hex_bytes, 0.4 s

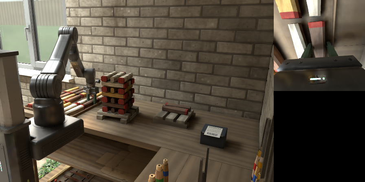R -336 598 1683, 0 100 0, 90 0 -44, 47. Base. Camera 625, 0 29 96, 100 -1 0

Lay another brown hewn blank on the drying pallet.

800800800800800800C30800800800
